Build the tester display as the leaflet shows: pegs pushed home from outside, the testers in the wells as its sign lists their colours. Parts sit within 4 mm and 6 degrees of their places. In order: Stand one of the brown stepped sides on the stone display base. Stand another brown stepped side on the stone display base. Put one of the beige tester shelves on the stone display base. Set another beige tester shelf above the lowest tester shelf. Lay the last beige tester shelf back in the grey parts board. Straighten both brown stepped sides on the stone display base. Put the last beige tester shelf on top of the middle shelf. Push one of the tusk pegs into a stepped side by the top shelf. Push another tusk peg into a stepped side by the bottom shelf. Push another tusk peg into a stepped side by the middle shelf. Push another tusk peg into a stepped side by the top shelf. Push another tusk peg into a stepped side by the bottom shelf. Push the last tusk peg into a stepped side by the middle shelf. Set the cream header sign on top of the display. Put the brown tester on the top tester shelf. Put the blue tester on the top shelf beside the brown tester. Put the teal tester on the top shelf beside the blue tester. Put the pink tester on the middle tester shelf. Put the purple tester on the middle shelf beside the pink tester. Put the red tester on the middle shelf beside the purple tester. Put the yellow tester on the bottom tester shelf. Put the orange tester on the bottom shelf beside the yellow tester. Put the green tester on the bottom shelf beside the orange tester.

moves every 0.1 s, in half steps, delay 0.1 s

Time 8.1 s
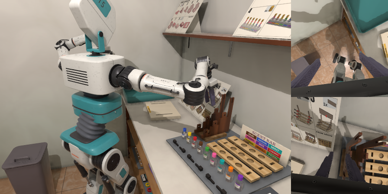C521 R600605499531594514539501408040e552561422 L421574592500600500600500493128e349531592

hold
R507506483501500498496
R511512467
R514516458e475398459 L501500498
R516526458e474408472
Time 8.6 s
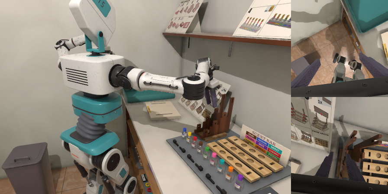C521 R601607496532594513539500408040e550554419 L421574592500600500600500493128e350531592

R512544470e482448483
R504560489e496488498
R501564498e504512502
R500564500e505518503
R500552500
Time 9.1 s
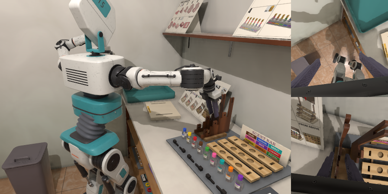C521 R604620489532594513539500408036e547543415 L421574592500600500600500493128e350531592

R500540500
R500520500
R500508500
hold
hold
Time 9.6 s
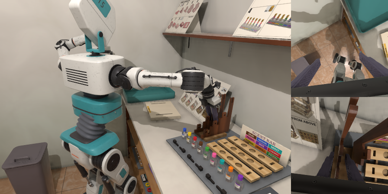C521 R604628489532594514539500408036e548546416 L421574592500600500600500493128e350531592

R500500500500500500464
hold
hold
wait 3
R500496500
R500482500
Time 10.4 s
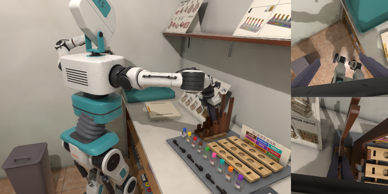C521 R604628489532594514539500408008e548546416 L421574592500600500600500493128e350531592

R495466504
R472460519500502500500
R446462537500504500500
R428472549500504500500
R418484558499506502500
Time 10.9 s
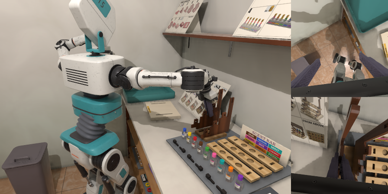C521 R598621493532594513537500407007e548546416 L421574592500600500600500493128e350531592

R417488564499506502500
R420490568500506500500
R426490573500506500500
R431492581500506500500e519574608
R438496589500506500500e519536611
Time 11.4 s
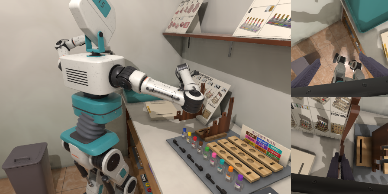C521 R576617511533594511532500405007e553575432 L421574592500600500600500493128e350531592

R445498593500506500500e518510610
R452498597502504501500e512494607
R455498599502504501500e507484604
R455500599502506501500e502474601
R456500597502506501500e497464598
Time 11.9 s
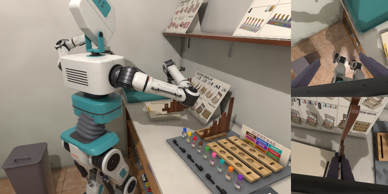C521 R561616537533594508527499404007e557578463 L421574592500600500600500493128e350531592

R456500597502504501500e490460593
R455500596502504501500e482454595
R455500599502506501500e475450591
R455500599502506501500e464460592
R456500597503506499500e452474592
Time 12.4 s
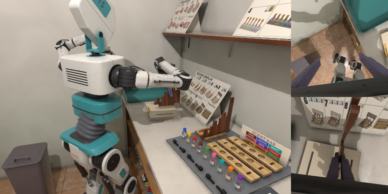C521 R550616561534594506521499402007e553566490 L421574592500600500600500493128e350531592

R456502597503504499500e442486589
R457510591502504501500e437500577
R464520578502504501500e439502567
R479530548e463508535
R491532516e488516509
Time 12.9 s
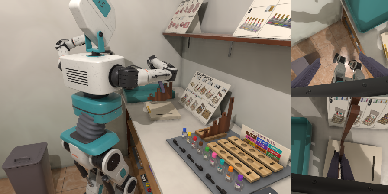C521 R538618588534594504515499401007e536562514 L421574592500600500600500493128e350531592

R500524500
hold
hold
hold
R500502500
R504504502
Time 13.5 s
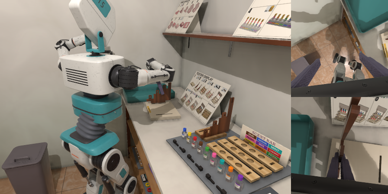C521 R537623590534594505515500401007e535564515 L421574592500600500600500493128e350531592

R504506505
R503508504
R502510501
R500512500
R500512500
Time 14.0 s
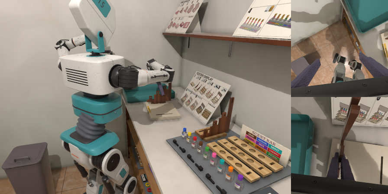C521 R538624591534594505515500401007e534565515 L421574592500600500600500493128e350531592

R500510500
R500510500
R500510500
R500510500
R500510500
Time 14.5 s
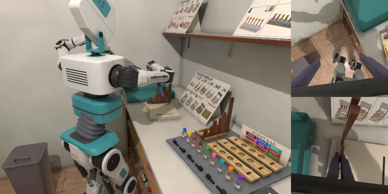C521 R538628591534594505515500401007e534566515 L421574592500600500600500493128e350531592

R500510500
R500512500
R500514500
R502500501
R500502500
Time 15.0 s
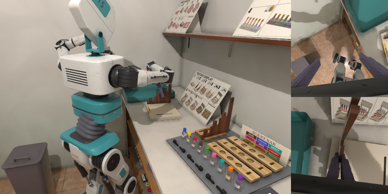C521 R538629591535594505515500401007e534567515 L421574591500600500600500493128e350531592

hold
R500502500
hold
hold
R500502500499500502528
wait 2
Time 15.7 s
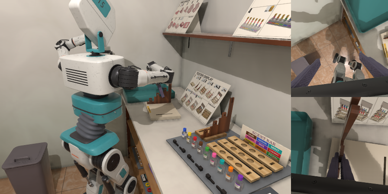C521 R538629591534594505515500401007e534567515 L421574592500600500600500493128e350531592

hold
hold
hold
R500498500
R500484500
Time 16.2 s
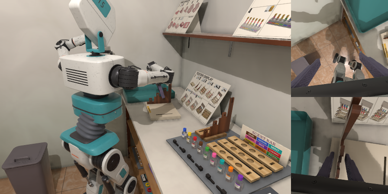C521 R538629591534594505515500401035e534567515 L421574592500600500600500493128e350531592

R500462500
R500438500
R500422500
R500412500
R502410496500500500504
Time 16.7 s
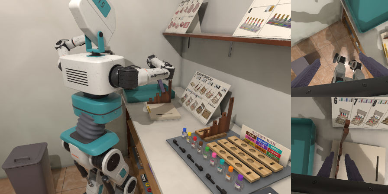C521 R538614591534594505515500401035e535561516 L421574592500600500600500493128e350531592

R519436469
R543472434500496500500e559480439 Le500500500
R559496413500494500500
R560502407500494500500
R557504408499494502500
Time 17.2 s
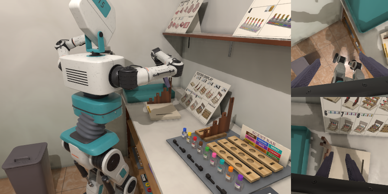C521 R547603577534594507519501402039e545553505 L421574592500600500600500493128e350531592

R557504408497496501500
R559504409497496501500
R559504409497494501500
R559504409499494502500
R557504408500494500500
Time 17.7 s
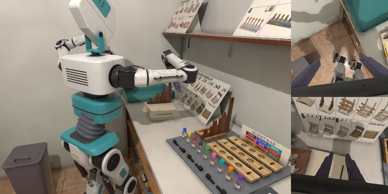C521 R563604552533594509524500403039e558555478 L421574592500600500600500493128e350531592

R557502408498494499500
R559502409498496499500
R558502411499496502500
R556502410499494502500
R556502410498494499500
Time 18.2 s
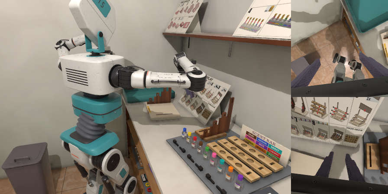C521 R579604527532594511529501404039e560555449 L421574592500600500600500493128e350531592

R559502409498494499500
R559502409500494500500
R558502411500496500500
R558502411500496500500
R556502410500494500500
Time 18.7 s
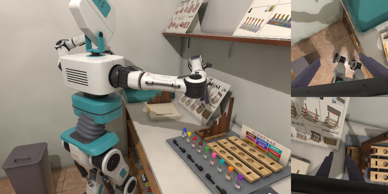C521 R595605502532594512535501406039e553554424 L421574592500600500600500493128e350531592

R550500420498494499500
R540500440
R524502465
R508500486500500500500
hold
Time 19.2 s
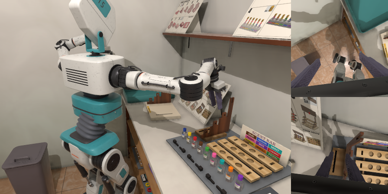C521 R605605486531594513538500408039e546552413 L421574592500600500600500493128e350531592

hold
R507506488500500500496
R512512470
R518520455
R519530453
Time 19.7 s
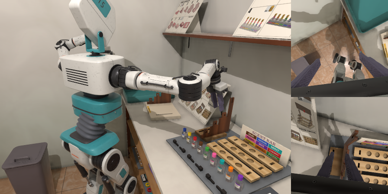C521 R606607482531594513538500408035e545552411 L421574592500600500600500493128e350531592

R512546470
R503560490499500497500
R501566498
R500564500500500500500
R500552500
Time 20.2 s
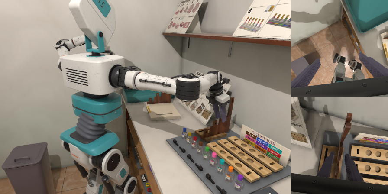C521 R609620476532594513538500408035e542551407 L421574592500600500600500493128e350531592

R499538502
R500522500
R500508500
hold
R500500500500500500464
hold
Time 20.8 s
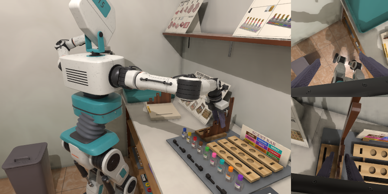C521 R609629476532594513538500408035e543551408 L421574592500600500600500493128e350531592

hold
hold
hold
hold
R500496500
R500482500
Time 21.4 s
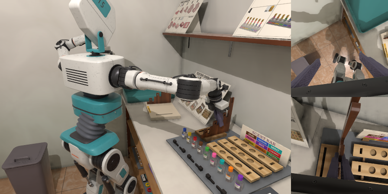C521 R609629476532594513538500408008e543551408 L421574592500600500600500493128e350531592

R495464504500502500500
R475458525500504500500
R452460551
R437470566500506500500
R428480574500508500500
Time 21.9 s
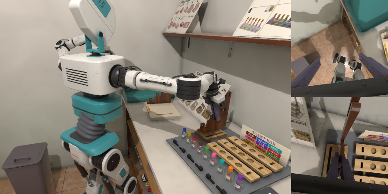C521 R604621481532594512537500407008e543551409 L421574592500600500600500493128e350531592

R425486580500508500500
R425490580500508500500
R425494580501508503500
R423496579501508503500e539516571
R423498579500508500500e537512582
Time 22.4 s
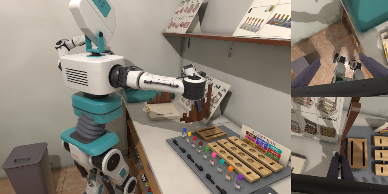C521 R585617500533594510530499404008e552555421 L421574592500600500600500493128e350531592

R423500579500508500500e534512592
R423502579502508501500e528512599
R423500579502508501500e520512609
R423500579499508502500
R423504579499508502500
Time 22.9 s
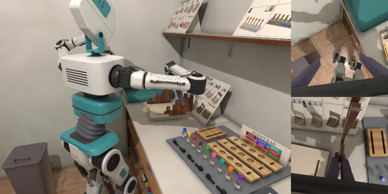C521 R562617524534594507521500402008e560559447 L421574592500600500600500493128e350531592

R428512574502506501500
R438518564502506501500
R464526537
R488530514
R499520502
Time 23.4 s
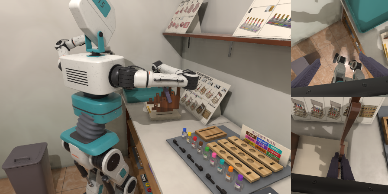C521 R545620541534594505515500401008e559563473 L421574592500600500600500493128e350531592

hold
hold
hold
R501502498
R501508498
R498510499
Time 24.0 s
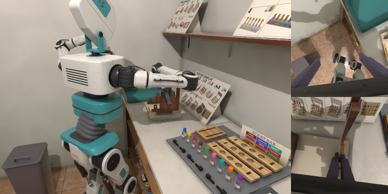C521 R545623542533594505515500401008e559564473 L421574592500600500600500493128e350531592

R498510499
R498510499
R500512500
R500512500501500498500
R500510500
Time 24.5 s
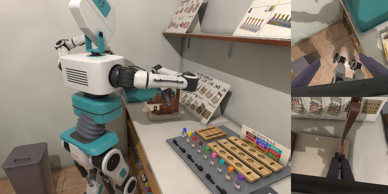C521 R544627541533594505515500401008e559565473 L421574592500600500600500493128e350531592

R500510500
R500512500
R500512500
R500510500
R500512500
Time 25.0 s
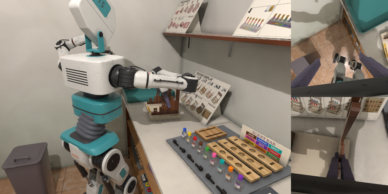C521 R544629541534594506515500401008e558567473 L421574592500600500600500493128e350531592

R500500500
hold
hold
hold
hold
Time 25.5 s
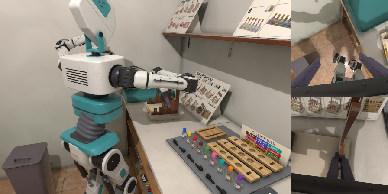C521 R544629541534594506515500401008e558567473 L421574592500600500600500493128e350531592

hold
R500500500500500500528
hold
hold
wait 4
R500486500
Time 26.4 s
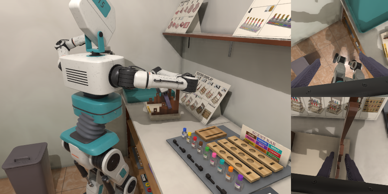C521 R544629541534594506515500401036e558567473 L421574592500600500600500493128e350531592

R500466500
R500442500
R500424500
R500422487499504502500e506446494
R499430465498510504526e508434481
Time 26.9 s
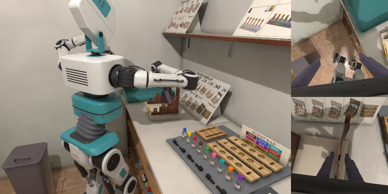C521 R544618541534594506515500401036e559562473 L421574592500600500600500493128e350531592

R496450436498516504500e508436452
R495470409499524506500e506460430
R501482394500528509500e503484406
R508492388500530509500e496496398
R518498391498532508500
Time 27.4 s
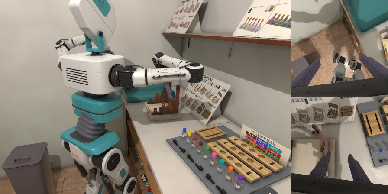C521 R544605522530595500498501400062e561549457 L421574592500600500600500493128e350531592

R531502396500532509500
R545510401500530509500
R555514407501528507500
R561516413501528507500
R563518414501530507500
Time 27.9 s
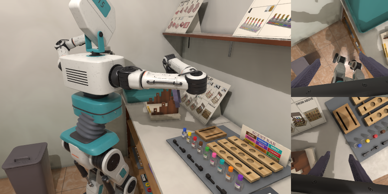C521 R554607494522597494470501405062e554552426 L421574592500600500600500493128e350531592

R563518414502530505500
R561518413502528505500
R561516413502528505500
R563516414503528504500
R562520415504528505500
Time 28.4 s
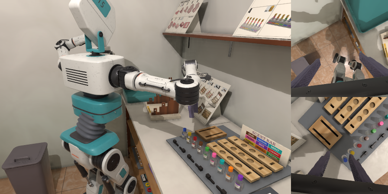C521 R571612470512599491445499416062e540554405 L421574592500600500600500493128e350531592

R560522414504528505500e467504468
R558526415504528505500e473506474
R555532416505528503500e479502480
R550538416505530503500e484500484
R548546417505530503500e488502489
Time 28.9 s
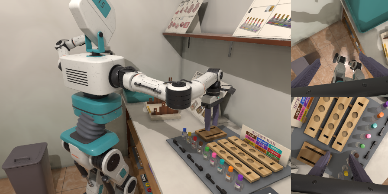C521 R586618449505600494426500432062e532554397 L421574592500600500600500493128e350531592

R544550419505528503500e494504494
R541554420504528502500e498506499 Le501502503
R535550428504524502500
R528540445504520500500
R518524467503512499500
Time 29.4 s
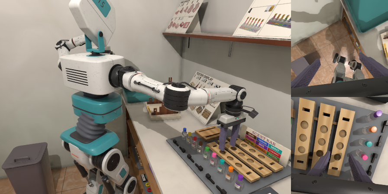C521 R598631427500600498411499455062e531555396 L421574592500600500600500493128e350531592

R508508489
hold
R499500502
hold
R499512502
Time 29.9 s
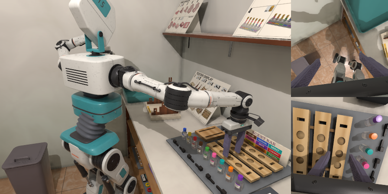C521 R601635421500600500408500461062e531555397 L421574592500600500600500493128e350532592

R500530504
R502542505500502500500
R501544503
R500532500
R500514500
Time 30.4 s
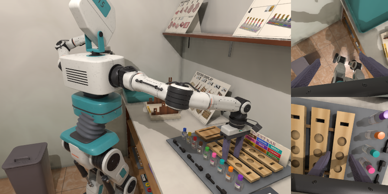C521 R601643421500600500407500462062e533555398 L421574592500600500600500493128e350532592

R500504500
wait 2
R500500500500500500460
R500500500500500500460
R500500500500500500460
hold
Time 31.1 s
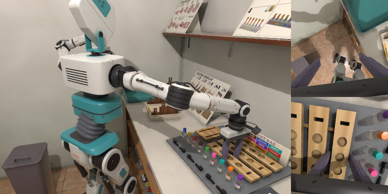C521 R601645421500600500407500462062e533555399 L421574592500600500600500493128e350532592

R500500500500500500460
R500500500500500500490
R500496500500500500490
R500480500500500500490e494504494
R494462506e487504491 Le499496497
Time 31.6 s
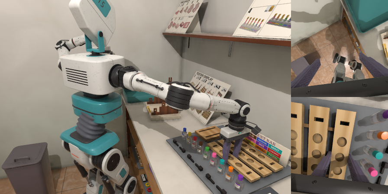C521 R601645421500600500408500462052e533555399 L421574592500600500600500493128e350532592

R479448530
R466440554500502500500
R458442568500504500500
R453444574499504502500
R446448578501504503500e496500498
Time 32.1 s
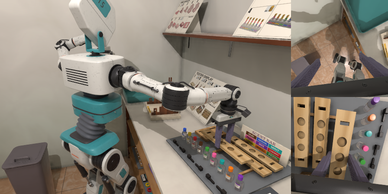C521 R593630434501600499407501464052e529555395 L421574592500600500600500493128e350531592

R444452579502504501500e502506501
R439458578502504501500e508504507
R435464578501504503500e513502509
R432470579501504503500e517500511
R430474578e521500516
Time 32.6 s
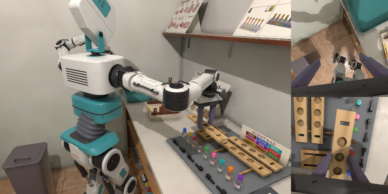C521 R577618455501600499405501468052e530555396 L421574592500600500600500493128e350531592

R427476576501504503500e527500522
R427478576e531500526
R426478578502504501500
R428478577
R434478580501504503500
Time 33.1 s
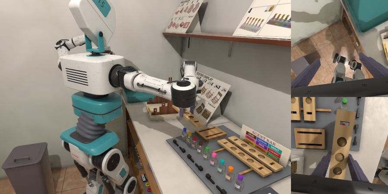C521 R557612475501600499404501471052e538554402 L421574592500600500600500493128e350531592

R438478585501504503500
R442478589501504503500
R448476592502504501500
R456474594502504501500
R462474595502504501500e539482612
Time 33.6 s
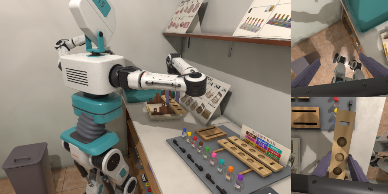C521 R541605499500600499403500475052e553552425 L421574592500600500600500493128e350531592

R465476597500504500500e531480615
R464478599e520480618
R463484598502504501500e510482608
R463494598
R461510597503504499500
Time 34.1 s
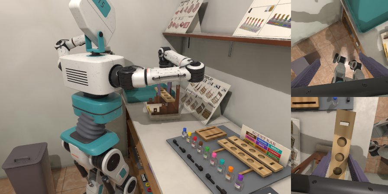C521 R531600526500600499402499479052e561547457 L421574592500600500600500493128e350531592

R459526592503504499500
R457544584502504501500
R458558577502504501500
R458566573503504499500
R461570568503504499500
